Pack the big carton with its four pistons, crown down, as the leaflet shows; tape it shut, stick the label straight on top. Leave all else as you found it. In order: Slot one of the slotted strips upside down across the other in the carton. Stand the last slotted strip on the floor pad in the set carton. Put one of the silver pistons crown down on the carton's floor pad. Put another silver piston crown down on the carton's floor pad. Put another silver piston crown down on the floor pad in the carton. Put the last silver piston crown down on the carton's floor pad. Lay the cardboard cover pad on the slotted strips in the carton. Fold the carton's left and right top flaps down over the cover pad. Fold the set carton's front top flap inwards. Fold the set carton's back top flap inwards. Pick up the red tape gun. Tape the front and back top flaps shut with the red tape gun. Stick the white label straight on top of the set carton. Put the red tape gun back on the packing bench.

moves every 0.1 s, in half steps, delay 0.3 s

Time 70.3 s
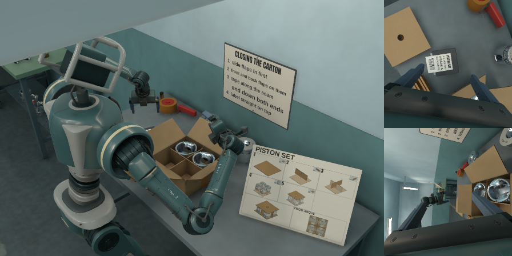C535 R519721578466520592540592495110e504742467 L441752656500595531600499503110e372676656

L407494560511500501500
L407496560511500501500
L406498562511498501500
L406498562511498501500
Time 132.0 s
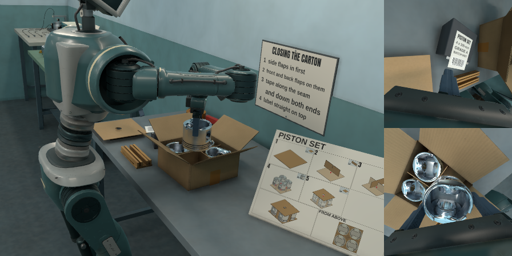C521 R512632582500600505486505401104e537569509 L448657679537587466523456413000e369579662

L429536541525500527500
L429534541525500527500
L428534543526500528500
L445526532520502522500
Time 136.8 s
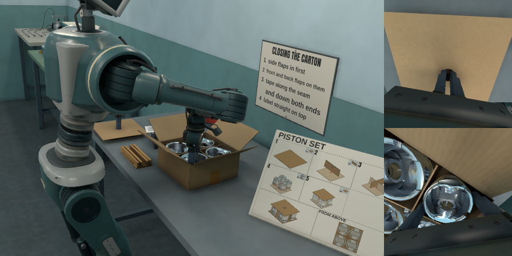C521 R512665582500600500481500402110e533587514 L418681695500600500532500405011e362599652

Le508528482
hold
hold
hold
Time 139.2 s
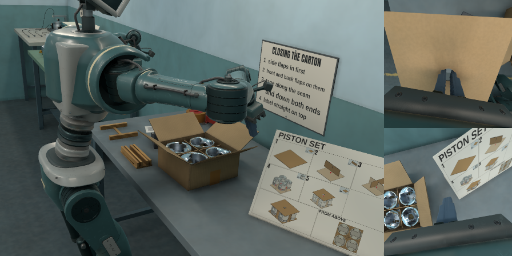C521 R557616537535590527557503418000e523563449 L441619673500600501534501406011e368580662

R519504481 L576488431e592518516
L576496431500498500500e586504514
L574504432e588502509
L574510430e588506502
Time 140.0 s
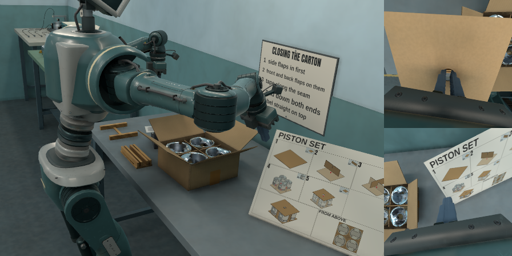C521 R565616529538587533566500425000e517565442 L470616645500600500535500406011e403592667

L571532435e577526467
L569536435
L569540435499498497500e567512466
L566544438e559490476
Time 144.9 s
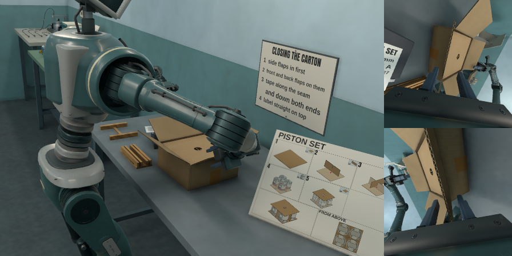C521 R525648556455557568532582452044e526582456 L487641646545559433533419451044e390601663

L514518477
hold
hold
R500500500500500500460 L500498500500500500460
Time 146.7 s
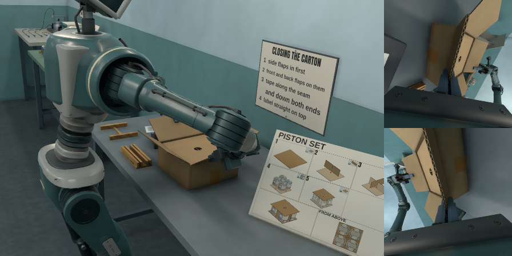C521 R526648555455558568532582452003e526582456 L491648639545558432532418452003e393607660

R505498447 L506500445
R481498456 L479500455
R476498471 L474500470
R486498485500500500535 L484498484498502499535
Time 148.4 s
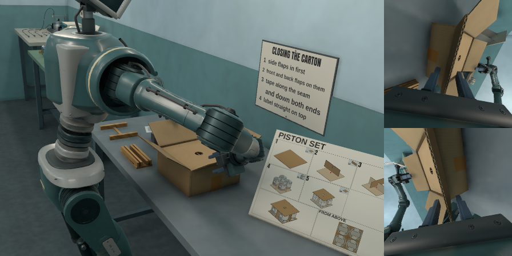C521 R528645540455557569532582452038e519578445 L489645631546557432532418452038e389605661

L495494509
hold
R500500500
hold
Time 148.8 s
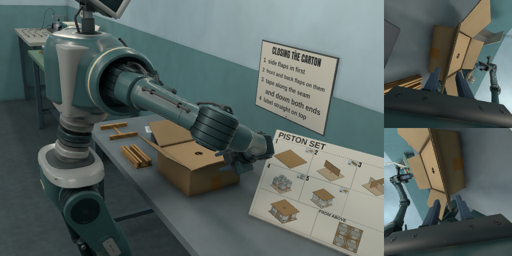C521 R531641535455557569532582452038e517576442 L486640636546557432532418452038e387602662

hold
hold
L503502499
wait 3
R503506491498492487462 L489506507512508496462
R507512479499484472500 L480512514527516490500
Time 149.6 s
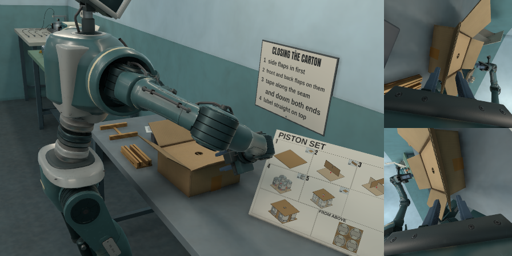C521 R531641535455557569532582452038e517576442 L486641636545557432532418452038e387602662

R511514474499480466500 L477514518532520488500
R513516475499480466500 L477514518532520488500
R513518479501480466500 L480516516531520489500
R512518483501480466500 L484520516531520489500
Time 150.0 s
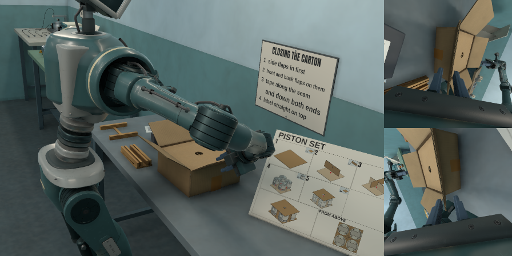C521 R532642532458563565546577455023e517576442 L483642638543563436524423440020e386601662

R513520492499480466500 L490522516532520488500
R515522499499480466500 L495522513532518488500
R514520509501480466500 L505520510532518488500
R511518517501480466500 L513518505532520488500
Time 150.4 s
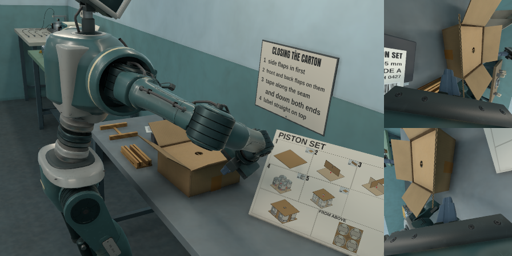C521 R535647528468575558572559464000e515575440 L479647642540575447505441420000e383598663

R509514522499480466500 L521516501532520488500
R507512523499482466500 L524514498532520488500
R507508523501482466500 L526510498531518489500
R506508525501480466500 L527508496531518489500
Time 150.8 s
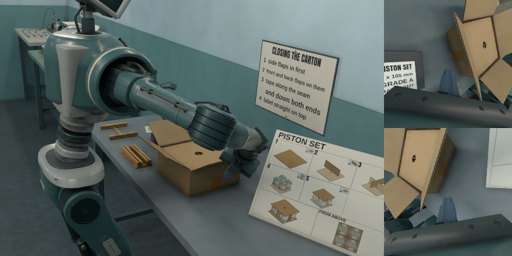C521 R538650530477581554588541475000e516575441 L481650643541581458489459410000e383598663

R506506525499480466500 L527506496532520488500
R506502527498482468500 L525502494532520488500
R498486531500486475500e513492513 L526486486525514489500
R491466533502490482500 L529468478517510493500
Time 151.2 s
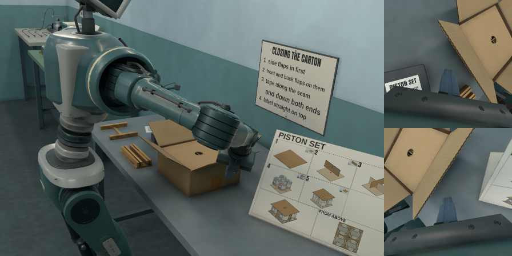C521 R539652535491586551598517488000e518576443 L487652643543586472474482405000e387600663

R481448538 L528450467
R473440543 L531440458
R465446554 L537446447
R458458562 L542458438
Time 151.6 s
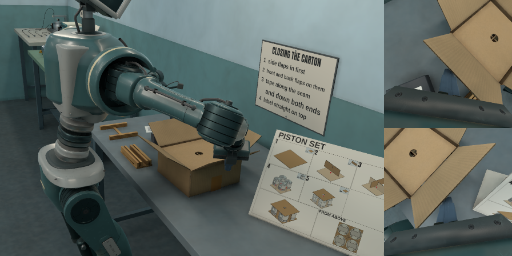C521 R539648542501586550600500497000e520575446 L492648639547587482463500407000e392602662

R453474569500500500500 L547474431
R452490572e540500569 L547490429
R451510570 L547510429
R454526567500500500540 L544528433
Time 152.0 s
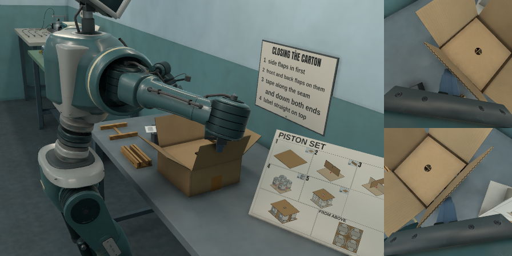C521 R531637554501587550600500497000e525574452 L500637627547586482464500407000e403604662

R459544558501500503540 L538546439
R464558549501500503540 L532560450
R469564534499500502540 L520572465
R475564525499502502540 L512578477
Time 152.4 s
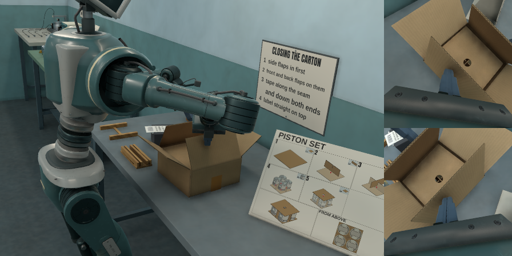C521 R521640569502587550600499497004e533576468 L510640612547586482464500407000e418610657

R475542517499514502540e500532532 L503560491
R473518516500524500540 L498534499
R471502516500530500540
R473500516500532500540
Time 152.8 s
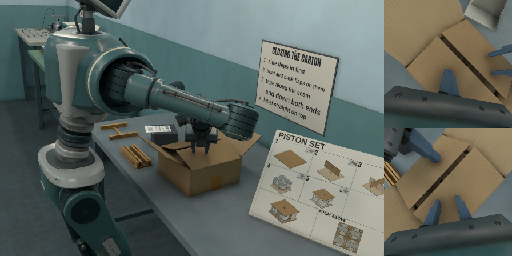C521 R516653576503587550600500495040e535585479 L515654605547586481464500407000e423617650

R473500516500532500500
R475498517500532500500
R473498516501532503500
R474500514501530503500e491524545
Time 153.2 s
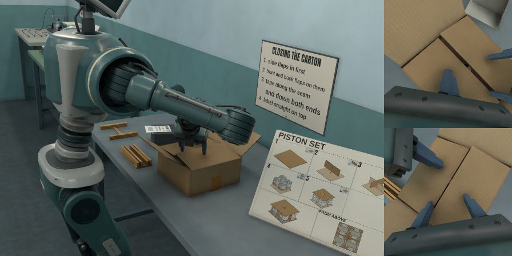C521 R510653580514587548596500474077e534591486 L515655605547586481464500407000e423618649

R483512507499518502500
R493520502
R499518497
hold
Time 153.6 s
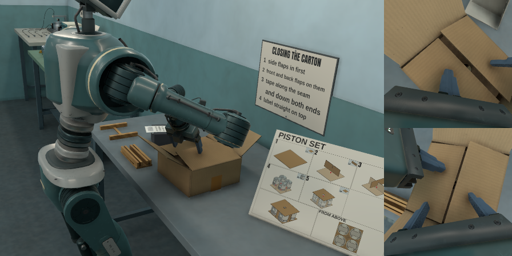C521 R505653584524586545588500453094e533597496 L515655605547586481464500407000e423618649

hold
hold
R501514496
R501522496 L497502508502502501500
R501520496 L504478527504506493500
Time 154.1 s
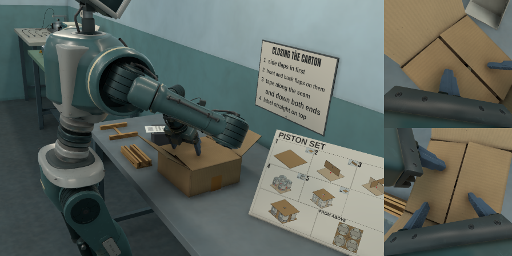C521 R504655584524586545588500453094e532599497 L515655605547586481464500407000e423618649

L514454551507510485500
L525454576510516478500
L530468593510520472500
L534484600510520470500
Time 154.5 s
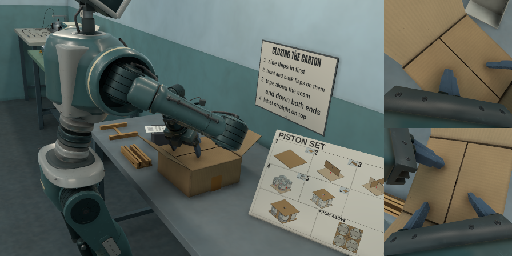C521 R504657584524586545588500453093e532600497 L515654607548586482462502408000e422617650

L535492603513520468500
L539498602513520468500
L541506598513522468500
L545520585513522468500
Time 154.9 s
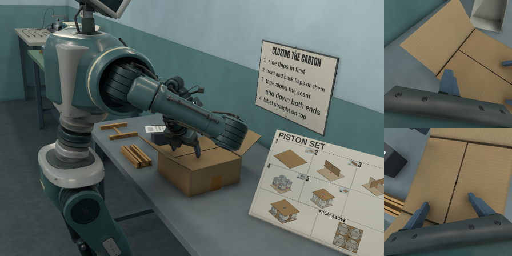C521 R504657584524586545588500453093e532600497 L521646625561576480451516414000e416611656

L548532569513520468500
L548540538511516474500
L546540503508512482500
L543530474506508489500
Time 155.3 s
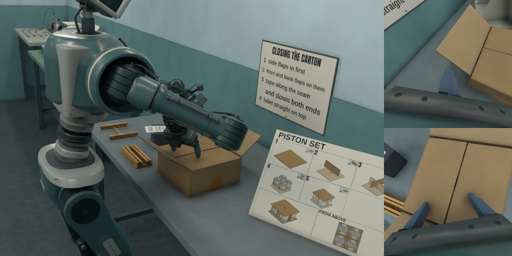C521 R504657584524586545588500453093e532600497 L530648645574563475445536425000e415610657

L537514466
L522504474
L508502490
hold
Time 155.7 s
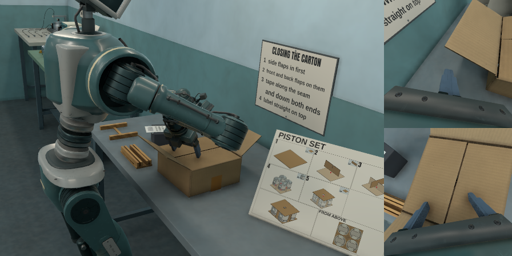C521 R504657584524586545588500453093e532600497 L540655648580553472444548432000e423616651

hold
L514504484
L527502469497500501500
L517480468486494504500
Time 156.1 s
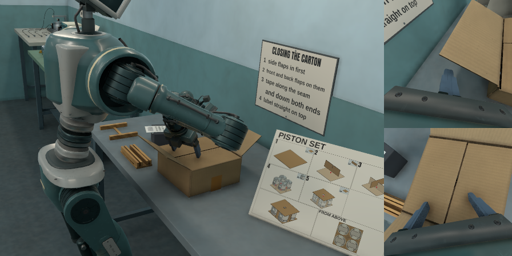C521 R504657584524586545588500453093e532600497 L543656645580553472444548433000e425616650

L498452480473488506500
L482442483465488509500
L477440475463492511500
L471440467464496513500
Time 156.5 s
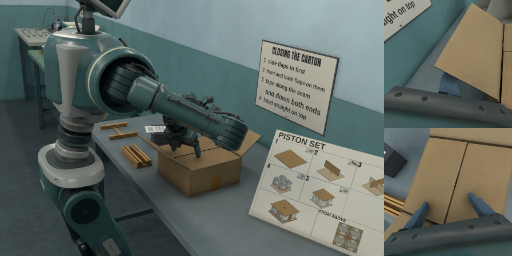C521 R504657584524586545588500453094e532600497 L547654640580552471445545430000e428616648

L464444462468502514500
L453456457475506517500
L445470452482510517500
L439486450492514518500
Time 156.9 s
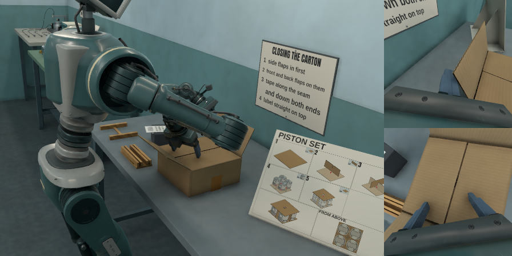C521 R504657584524586545588500453094e532600497 L541642635578550463447520417000e423613653

L436504451501516517500
L438520452507514517500
R504502495500500500460 L443534455511512518500
R513480492502492501460 L454546461514508520500
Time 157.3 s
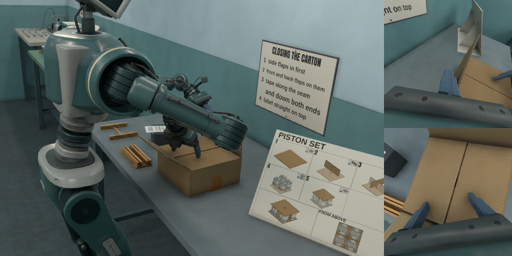C521 R504657584524586545588500453094e532600497 L530636626569554451441502419000e417610657

R526460486506484500460 L465554467516504520500
R539460477515476501460 L481564475516502520500
R543472468519468500460 L492562487513502517500
R544484458519466500460 L478528526
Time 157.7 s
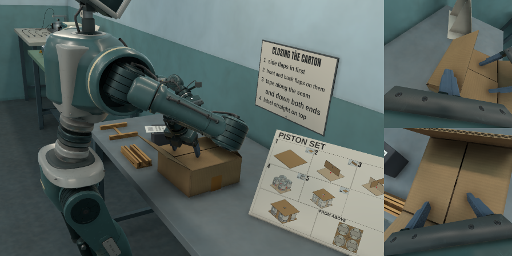C521 R505655583523586546589501455083e532599495 L518642617557566451434500424000e413608659

R539494448519466500460e484452393 L461488565503498503500
R527498433519466500460 L453468577503488503500
R512500422519466500462 L461464565501480504500
R499502430516472501500 L477470543501478504500
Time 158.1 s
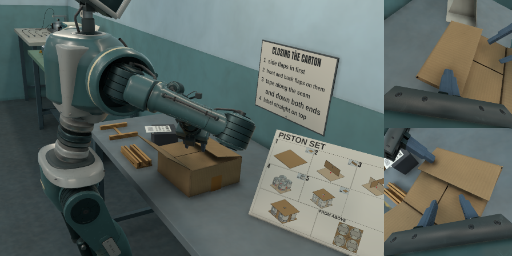C521 R513649577511579560597505475047e533590475 L514651615548576457434500425000e414608658

R492502442515478501500 L488476530501480503500
R485504451511480499500 L490480522501480503500
R484504452509482499500 L491482520501480504500
R483504456508484501500 L492484516501482504500
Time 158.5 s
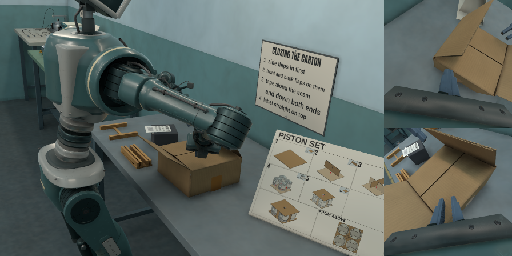C521 R517649561496570571600508498011e526580454 L506645629551578463443499418000e404602663

R482506460508486501500 L491484514501484503500
R479506463509486499500 L490486516501484503500
R475504462508484501500 L491486514501484503500
R466506457510480501500 L490482516501482503500
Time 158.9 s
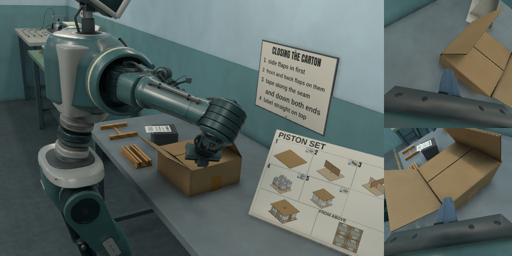C521 R514649551487565575599507512000e521573447 L504641633554579471456498410000e401599664

R452508448513476500500 L488476523501476504500
R442512442517472499500e457504464 L484470528500470506500
R441518450519470500500 L481464530500464506500
R449524464519470500500 L479462531502462507500
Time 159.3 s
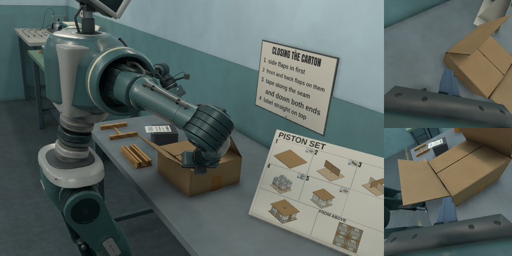C521 R508651543478560577597507523000e513576438 L502637636556580479467498405000e398597665

R457518490515476499500 L478462533502462507500
R461510514509486499500 L478462533502462507500
R466504533 L479462531500462506500
R469500542500498500500 L480462529502462507500
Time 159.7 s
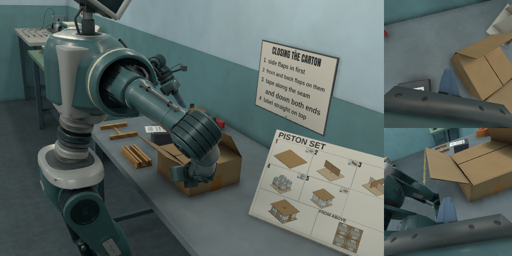C521 R496654532462550578590502543000e508578434 L498630642556583494492498400000e396594666

R470498545 L478462528502464507500
R473494543 L479464525503466505500
R494472536 L486478516501478504500
R518446527 L496492505
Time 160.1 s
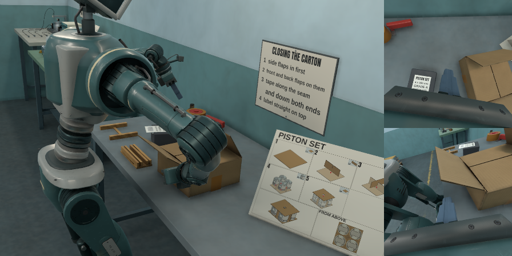C521 R489656538457547577587500549000e511582438 L493621649551585510521499402000e396590668

R531436525
R534442524498502499500
R522464516
R508486507
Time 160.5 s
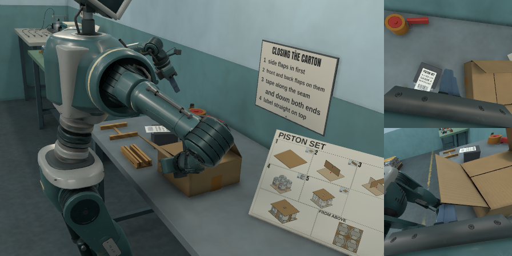C521 R487650546457547577587500549000e515583441 L490616653546587518537500407000e397589668

hold
hold
R521482518496504499500
R543466534493508496500
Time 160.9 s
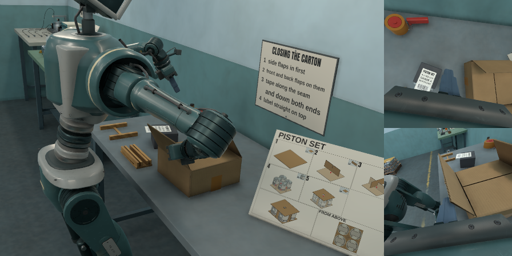C521 R492642549457548577588500548000e516579441 L490616653546587518536500407000e397589668

R557468545491514495500
R562482547489520494500
R555500542483522494500
R547512537481522494500
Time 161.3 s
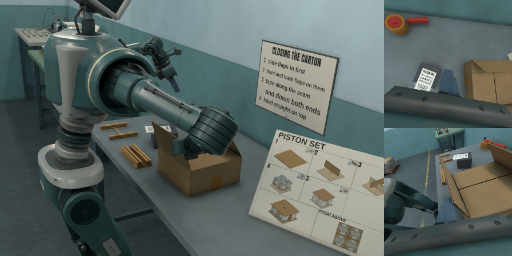C521 R496638553460550577589500546000e518578443 L490616653546587518536500407000e397589668

R538522532481522494500
R531528527479520493500e531482553 Le498500499
R526534524479520495500e523504544
R523548520476522496500e521526545
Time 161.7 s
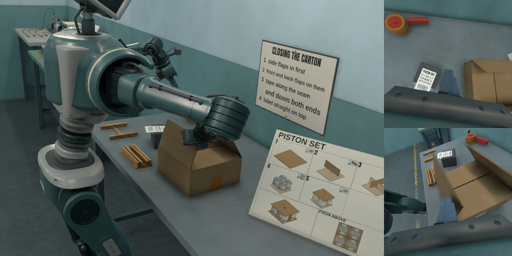C521 R508637561474561575595500532000e525572452 L490616653546587518536500407000e397589668

R520560517474522495500e519538549
R511562512476520496500e516540548
R506552500479518499500e511528531
R520520465487512500500e494496485
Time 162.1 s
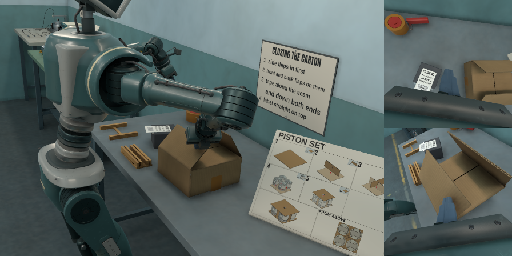C521 R514643567487573568598500518000e531572463 L490616652546587518536500407000e397589668

R545486429494506500540e474470434
R562468416496512501540e461462409
R570466418497522501540e452474410
R572468425500530500540e448486417
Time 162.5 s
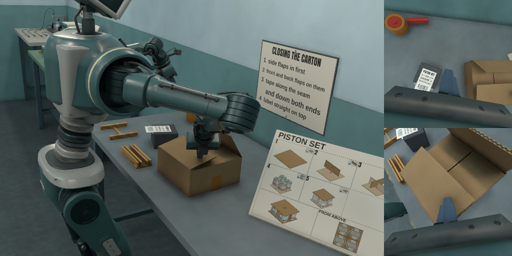C521 R517652566497581558600499507000e533576468 L490616653546587518536500407000e397589668

R572470425501536498540
R572472419499540497533
R571474416499540497500
R566478411501538498500
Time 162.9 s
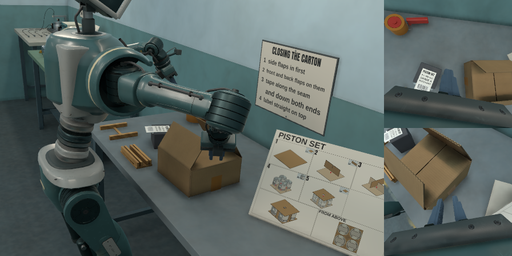C521 R531644549505581558600500492027e523570449 L490616653546587518536500407000e397589668

R559480406501538498500
R552478402501540498500
R547478400499540497500
R539478399499540497500e422516461
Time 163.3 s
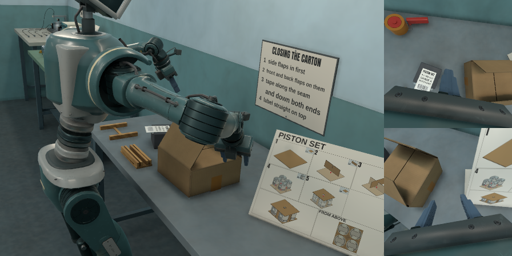C521 R546638531522581554593498464060e509570434 L490616653546587518536500407000e397589668

R532480399501538498500e424520468
R527480401501538498500e429516474
R523482402499540497500e433514479
R518480405501540498500e436516484
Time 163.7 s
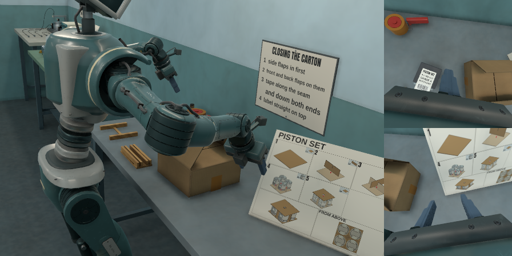C521 R555634509538580545579497438060e492573424 L490616653546587518536500407000e397589668

R513480407501540498500
R509480410501540498500
R506482413499538497500
R503482417499538497500
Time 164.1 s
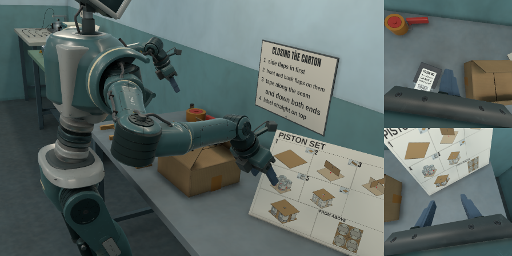C521 R560630488551580533558498418060e477576420 L490616653546587518536500407000e397589668

R500482420501540498500e458514498
R499482422501540498500
R501482422501538498500
R506482422501538498500
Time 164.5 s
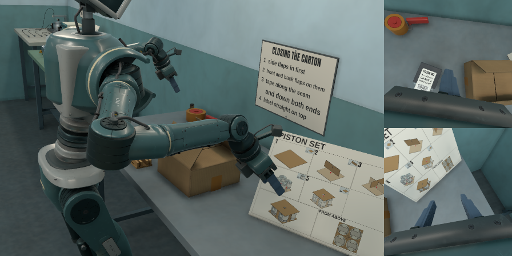C521 R561626469559579517532497405060e466577418 L490616653546587518536500407000e397589668

R511482417499540497500e489508501
R517482413499540497500
R522482410501538498500
R525482409501538498500
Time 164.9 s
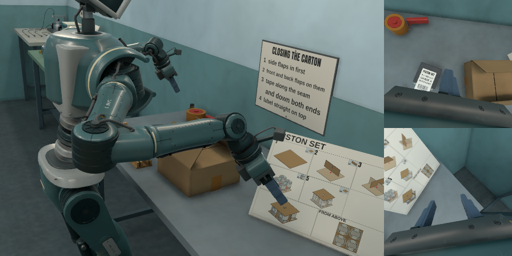C521 R561622452563578500503498400060e459579418 L490616653546587518536500407000e397589668

R526482410501540498500e519504500
R526482412501540498500
R523484415501538498500
R519486426499532497500
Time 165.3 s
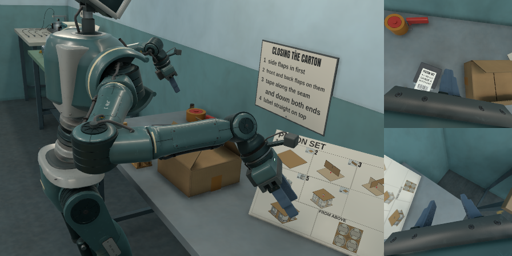C521 R565618433561577483474499403060e460579418 L490616653546587518536500407000e397589668

R514488441499526497500
R512490447499522497500e518502502
R512490453500520500500
R507494473500512500500
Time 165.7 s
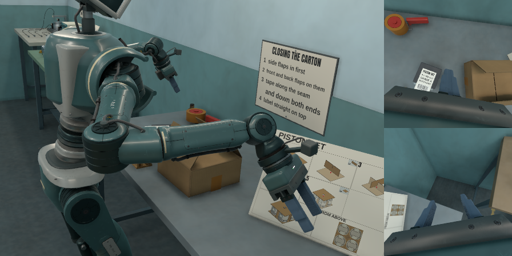C521 R569615415555577467449500414060e466579418 L490616653546587518536500407000e397589668

R503498491
hold
hold
hold
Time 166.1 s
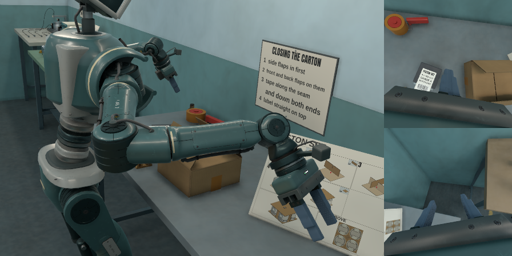C521 R571613406550577460438500422060e470579419 L490616653546587518536500407000e397589668

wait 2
B500501500
B499503500
B499504500
B499505500
B499507500
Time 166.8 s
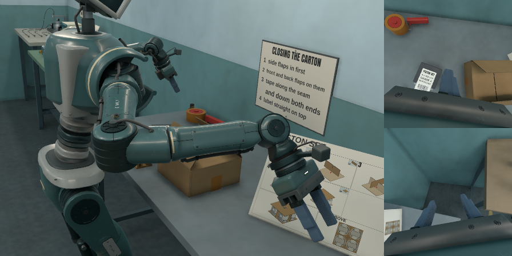C521 R571613406550577460438500422060e470579419 L490616653546587518536500407000e397589668

R500500500 B499509500
B499510500
B498511499
B498512499
